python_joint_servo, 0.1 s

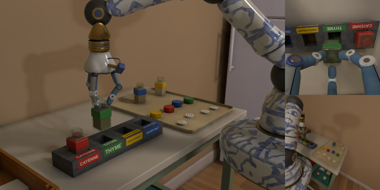R joints -35 38 15 72 -11 71 -7, 462 379 162, 2 -1 -100, 55 84 0, 29, tips 0 -22 146, 19 11 146, -21 11 146. Torso joints 522. Base. Camera -204 930 444, 64 -71 -29, -74 -67 0
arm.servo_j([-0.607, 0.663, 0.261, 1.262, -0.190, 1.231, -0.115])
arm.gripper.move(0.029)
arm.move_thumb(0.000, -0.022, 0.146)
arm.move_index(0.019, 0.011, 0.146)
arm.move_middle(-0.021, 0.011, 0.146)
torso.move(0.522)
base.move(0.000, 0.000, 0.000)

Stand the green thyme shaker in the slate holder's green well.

arm.servo_j([-0.620, 0.682, 0.272, 1.285, -0.196, 1.187, -0.130])
arm.gripper.move(0.015)
arm.move_thumb(0.000, -0.015, 0.143)
arm.move_index(0.009, 0.006, 0.142)
arm.move_middle(-0.011, 0.006, 0.141)
base.move(0.000, 0.000, 0.001)
